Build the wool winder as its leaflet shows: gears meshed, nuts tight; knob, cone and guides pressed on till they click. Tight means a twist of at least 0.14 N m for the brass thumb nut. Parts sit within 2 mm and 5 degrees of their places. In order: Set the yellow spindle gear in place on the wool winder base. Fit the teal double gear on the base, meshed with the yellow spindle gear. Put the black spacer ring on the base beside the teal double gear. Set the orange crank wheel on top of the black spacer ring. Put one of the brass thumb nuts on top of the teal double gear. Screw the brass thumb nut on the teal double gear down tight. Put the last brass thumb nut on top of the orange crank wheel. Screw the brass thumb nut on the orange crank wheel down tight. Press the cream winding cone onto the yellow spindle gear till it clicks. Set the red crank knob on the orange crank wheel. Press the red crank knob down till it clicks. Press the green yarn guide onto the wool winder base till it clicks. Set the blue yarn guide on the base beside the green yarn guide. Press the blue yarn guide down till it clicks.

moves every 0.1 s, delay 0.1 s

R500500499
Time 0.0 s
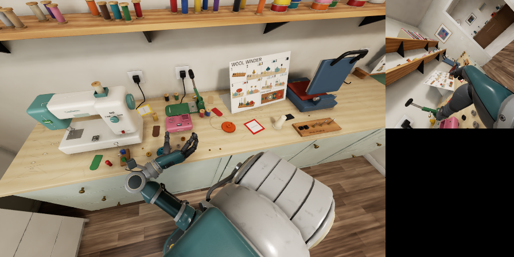C553 R489611327521497598596484478096t515488623i521606624m504606625r487607622l472604602e522635246

Rm500498500
Ri498500500m500481499r500489501l500498501
Ri496500500m500456485r500458494l502476507
Ri495500500m502445462r502437467l506446496
Rm502460457r503451448l507440468
Ri498500500m502484470l505463455
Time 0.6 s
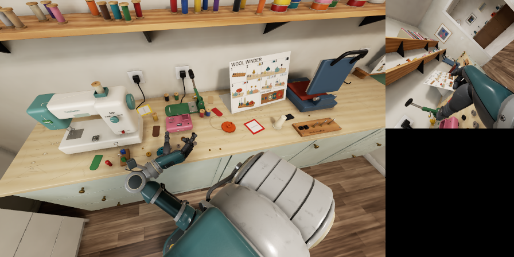C553 R489611327521497598596484478073t515488623i516604624m505547590r489543590l477549597e522635246

Rm501496488l501490466
Rm500499494l500500486
Rm500500495r500500495l500501494
R500499499
R500498500502499500500
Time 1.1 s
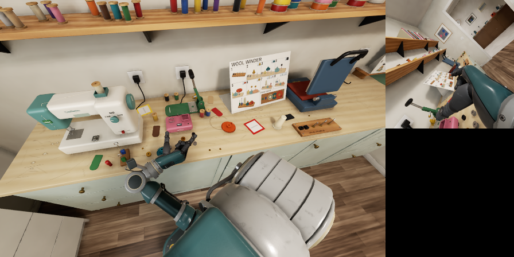C553 R489611327521497598596484478072t515488623i515606624m506544574r490540567l479539560e522635246

R499496504503497499500
R499494507505496498500e504501502
R499491511507494498500e505501502
R499489513509492497500e508501504
R498487516511490496500e511501507
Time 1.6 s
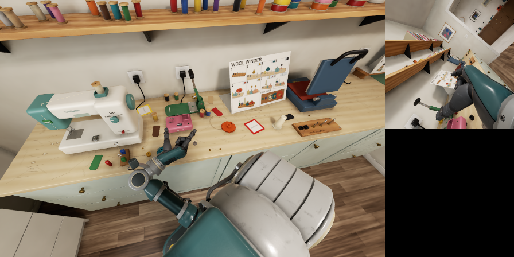C553 R489607332512486598597483485072t515488623i515606624m506544574r490540566l479539560e525636248

R496485517512488496500e513502508
R495483519513486495500e514502509
R493482520513484494500e516502510
R491481519513482493500e518501511
R488480518513480492500e520500512
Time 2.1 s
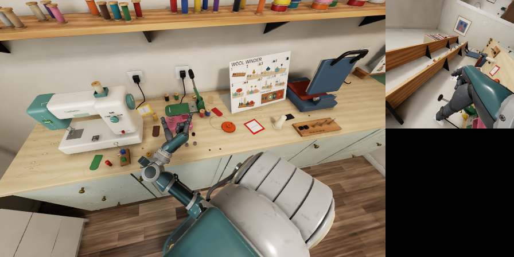C553 R484597343484464592597475507072t515488623i515606624m506544574r490540566l479539560e533637253

R486481518513478491500e522499513
R484484517511476490500e523499514
R482487516509474489500e524498514
R481489514507474487500e525497515
R481492512504474486500e526496516
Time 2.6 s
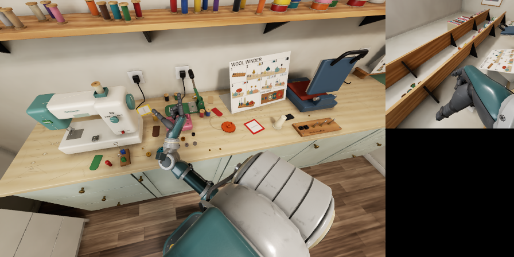C553 R473589351441456568580454540072t515488623i515606624m506544574r490540566l479539560e544636261

R481497511501474484500e527495517
R483503510498474483500e527493517
R485508510495475482500e527492518
R488513510492478481500e527490518
R493516510489481479500e526489518
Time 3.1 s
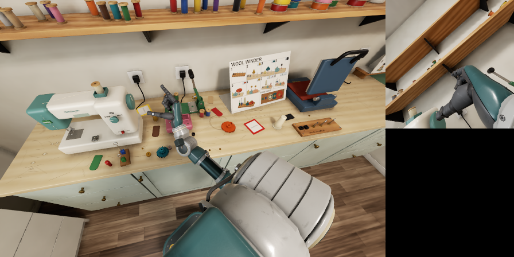C553 R463593356408482534538440570072t515488623i515606624m506544574r490540566l479539560e557633270

R498519510487484478500e526488518
R503522511485487478500e525487518
R509524513483491479500e523486518
R515523514482495479500e523485517
R521522514481498479500e522484517
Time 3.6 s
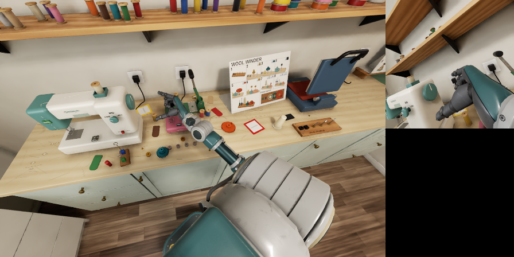C553 R466606362404525512500457590072t515488623i515606624m506544574r490540566l479539560e569626279

R525520514482502479500e520483517
R529517515483505480500e519483517
R532514515484508482500e518483516
R535511514485510483500e516483515
R536507512486512484500e515483514
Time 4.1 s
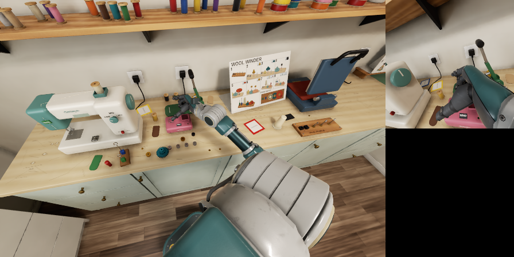C553 R483616371419559508500487599072t515488623i515606624m506544574r490540566l479539560e578617287

R535503511488513486500e513484514
R534501510489514487500e512484513
R533498508491514489500e510485511
R531496507493513490500e509486510
R528495505494512492500e508488509
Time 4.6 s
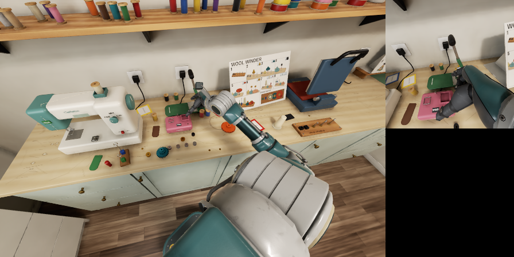C553 R501617376437576513524503597072t515488623i515606624m506544574r490540566l479539560e584610293

R524495504495511493500e507489508
R520495502496510494500e505491506
R516495502497508495500e504493505
R512495501498506497500e503495503
R508497500499504498500e502496502
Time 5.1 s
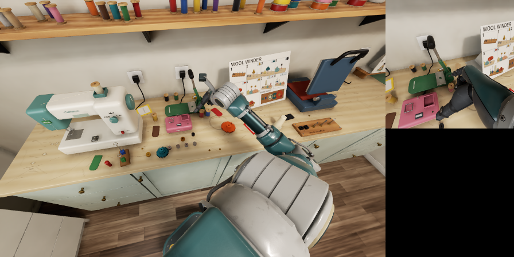C553 R512615379447583517540507591072t515488623i515606624m506544574r490540566l479539560e586605296

R504498499
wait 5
R499499498
hold
R499499498
hold
hold
R502507509501499501500t500502501i500498501
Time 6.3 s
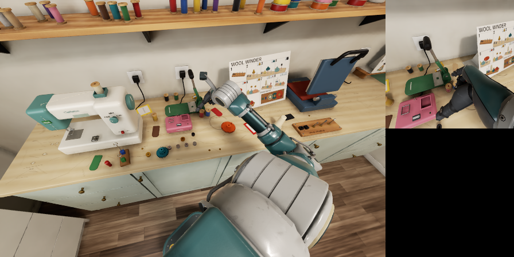C553 R513615379448583518542507591072t515488623i515606624m506544574r490540566l479539560e586605296

R504514521502498502500t500507502i500493502
R507517532502498503500t500512501i500488501
R509515538503497503500t500513500i500489500
R512510544504497504500t500509500i500492499
R512504548504497504500t500505500i499491499e496490520
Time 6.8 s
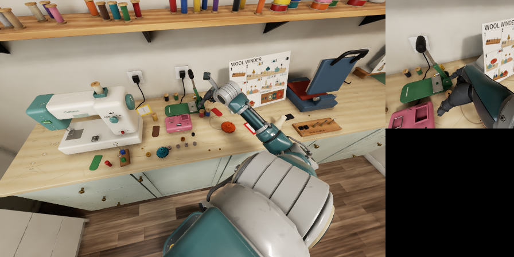C553 R516622393443580518537505593052t515500624i515591625m506544574r490540566l479539560e584605299

R510501547503497503500i499488500
R507500544503498502500t500502498i500487500
R504501537503498502500t500508499i500487500
R501502529t500511500i500495500
R500501516502500501500t500512500i500495500
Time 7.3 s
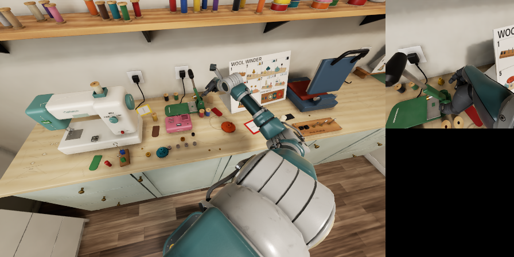C553 R520623416438577518532503595035t515509624i515574625m506544574r490540566l479539560e579600311

R500499505t500511500
Rt500501500i500496500
Rt501514498i502482496m500500498r500501498l500500498
Rt500503500i500499500m500500501r500501500l501500500
R500500500i500502500m500500501
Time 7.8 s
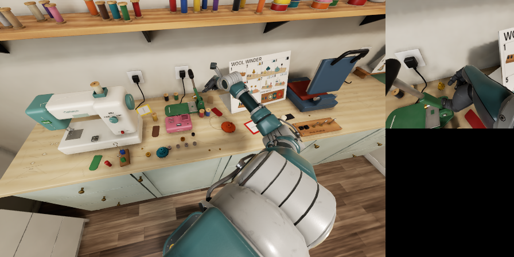C553 R520623419438576520532502595013t515524624i516562624m506544573r490540565l478539559e578600312

R502506507t500497501i499509502r500500501l500500501
R504513515501500499500
R498516524501499499500
R490516529502499500500
R485517529502499501500
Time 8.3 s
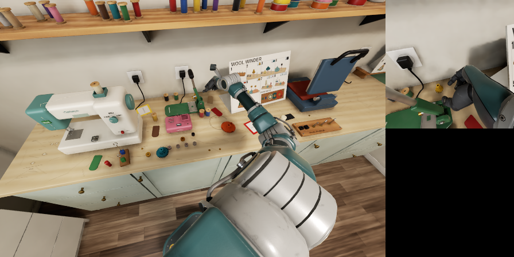C553 R520629427438576520532501595019t515523625i515570626m506544574r490541566l479539560e570600318

R484519526502498501500
R487520520502498501500
R491519513502498501500
R495512505502499501500
hold
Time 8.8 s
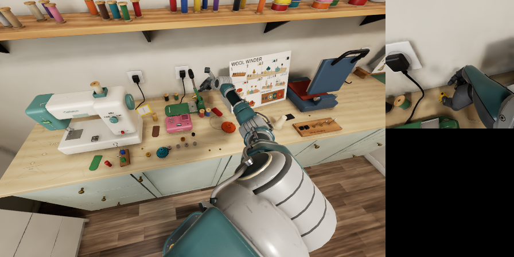C553 R514639439436574519528499596019t515523625i515570626m506544574r490541566l479539560e557601324

hold
hold
hold
hold
R497507500
R494515501
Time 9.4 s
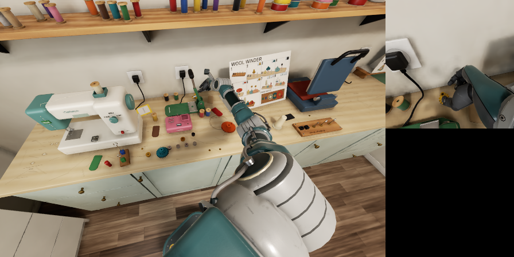C553 R514640439436574520528498596019t515523625i515570626m506544574r490541566l479539560e556601325

R491519501
R490518501
R491514501500500500500
R493511500t500504500i500496500
R495507499t500506500i500494500
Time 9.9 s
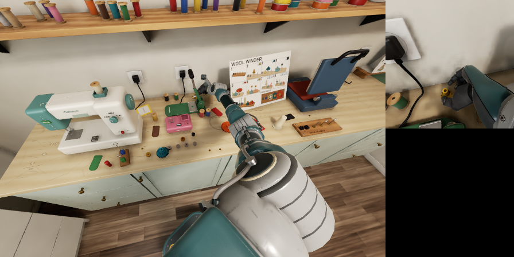C553 R510649441436574520528499596019t515523625i515570626m506544574r490541566l479539560e549602327

R496504498t500506500i500494500
R498501498t499505500i500494500
Rt499505500i500494500
Rt500500499i500497500
Rt500506498i501493498m500500499r500500499l500500499
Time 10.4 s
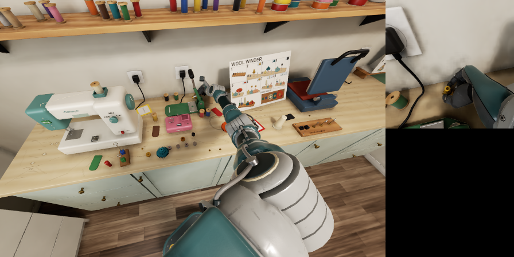C553 R508652441436574520528499596009t515529625i515563626m506544574r490541566l479539560e547602327

Rt501511497i502488496m500500497r500500497l501500497
Rt502517495i503485494
Rm500500497r500500497l501501497
Rt501514496i501489496m500500497r500500497l501500497
Rt499509498i501490497m500500497l500500498
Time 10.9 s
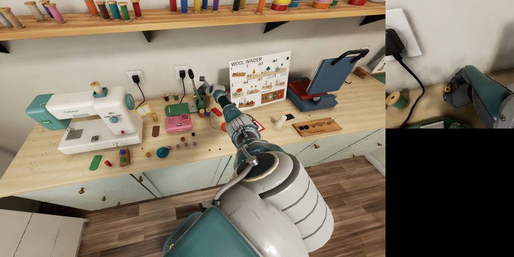C553 R508651441436574520528498596003t517533623i517558624m506544571r490541563l479540556e547602327

Rt499510497i501489496m500500497r500500497l500500498
R501499497t500512497i502488496m500500497l500500498
R504491496t500514496i502486495m500500497r500500497l500501498
R507482495t500515495m500500497r499501498l500501498
R511475494t501516495i503485494m500500497r499501498
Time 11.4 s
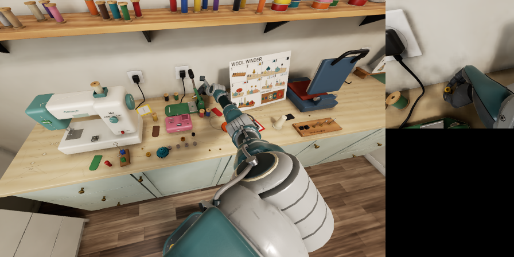C553 R510649441436574520528499596003t515533624i516557625m506544566r491540558l479540553e551602326

R512474493
R512473492i503484494m500501498r500501499l500501499
R511473490500502500500
R510471485500504500500t502513496i501487495r500501499
R510468479500506500500t502507498i500492497r500501499
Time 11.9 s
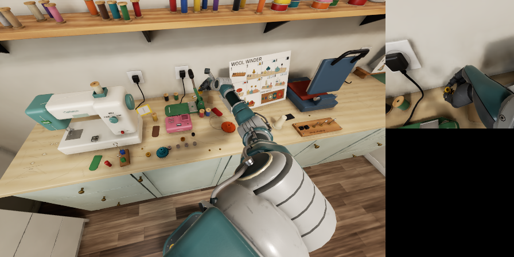C553 R515636437437574521530498595003t515533624i517557625m506545563r490542557l478542551e562601322

R512468471500507500500i500493498
R514471463500508500500t501509498i501491497
R514478456500508500500t501511497i502489496
R511485452500508500500t501513496i502487495e527507468
R503492451499508500500t502514496i503486495
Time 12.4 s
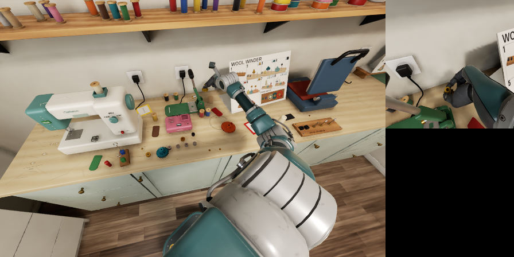C553 R522622420440574531543498590004t515533624i516558625m507545563r490543556l478542551e578603308

R496496454499508501500t502516495i503484494
R488499461500507501500
R484500470500505500500t502516495
R488501483
hold
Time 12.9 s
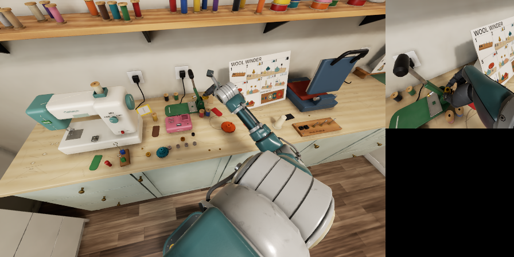C553 R518620401444574538554498584003t515533624i517557625m507545563r490543556l478542551e578612298

Rt502511497i501489496
R500499499t502507498i500493498
hold
B499498494
Rm500500501 B496495484
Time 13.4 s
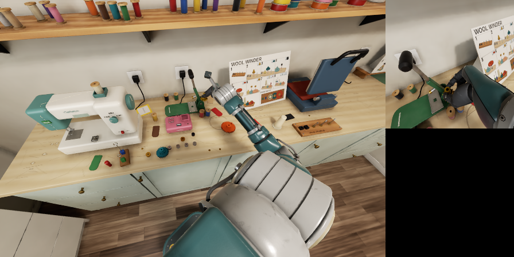C553 R518621401444574537554498584004t516533624i516558625m507545563r490543556l478542551e579612298

B493491471
B490487459
B488484449
B486482440
B484480433
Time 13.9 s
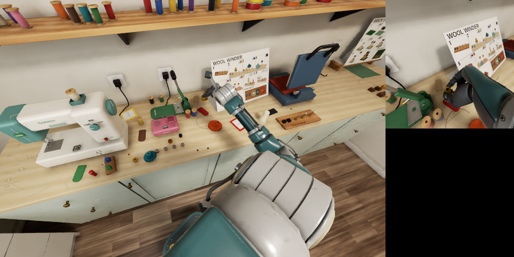C553 R518621401444574537554498584004t516533624i516558625m507545563r490543556l478542551e582612296

B482478427
B481477423
R500499498 B481477420
B481477419
B481477421
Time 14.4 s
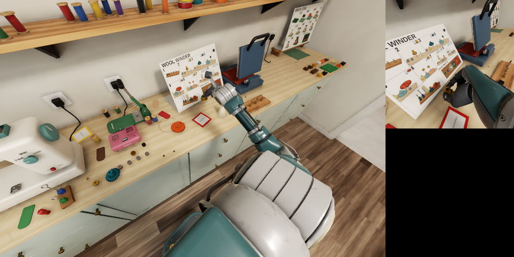C553 R518621401444574537554498584004t516533624i516558625m507545563r490543556l478542551e582612295

B481477424
R500499498500501500500 B483479429
B485481436
Rt500507498 B487484445
R498499499 B489486454
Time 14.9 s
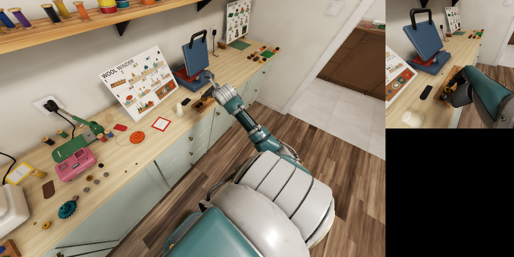C553 R517621401444574537554499584004t516533624i516558625m507545563r490543556l478542551e580612296

B492489465
B495493477
B498497489
hold
Ri501492497
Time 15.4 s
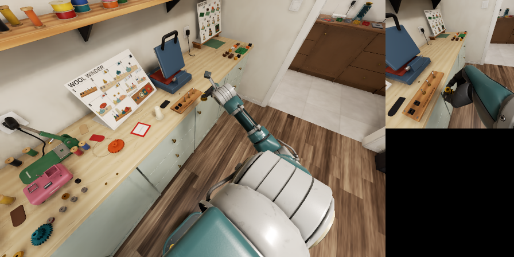C553 R517620401444574537554499584004t515533624i516558625m507545563r490543556l478542551e577612298

hold
hold
hold
hold
hold
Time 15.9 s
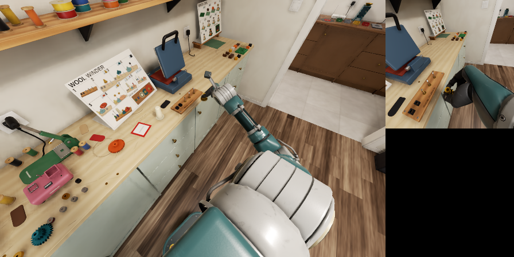C553 R518621401444574537555499584004t515532624i516558625m507545564r490543556l478542551e578612298

hold
R500502499e500503500
R500509499e500510500
R500518498e500518499
R500524498e500522498
R500525499e500522498
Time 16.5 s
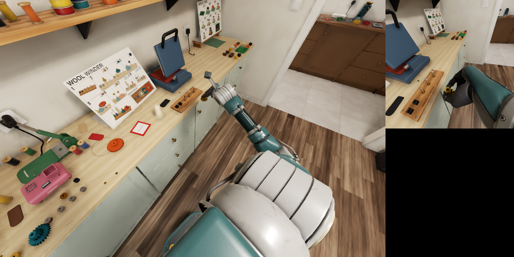C553 R518621401444574537555499584004t515532624i516558625m507545564r490543556l478542551e578613297

R500521499e500520500
R500519498e501520500
R500514498e502519502
R500507499e501512503
R499500499
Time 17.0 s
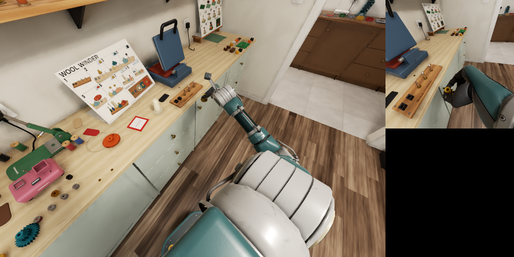C553 R518621401444574537555499584004t515532624i516558625m507545564r490543556l478542551e578612298

hold
hold
hold
R491497507500504500500
R481494516500508500500
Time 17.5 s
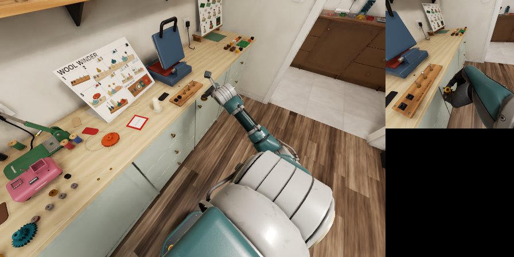C553 R517621401445574538555499583004t515532624i516558625m507545564r490543556l478542551e576612299

R472491524499511500500t501508498i501491497
R468491527499513499500t501507498i501492497
R467489527500513500500t501508498i501491497
R468488524501512501500t501507498i501492497e455496529
R472491519501510501500t501508498
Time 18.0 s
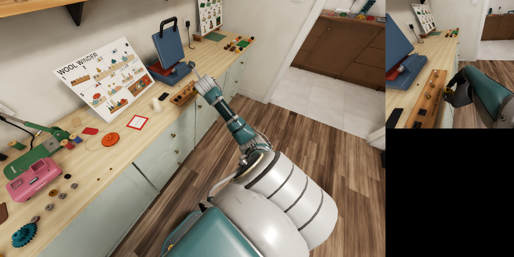C553 R503616415454575548571499570004t515532624i516557625m507545564r490543556l478542551e554613316

R478496514501507500500m500500499
R487499507501504500500
hold
hold
hold
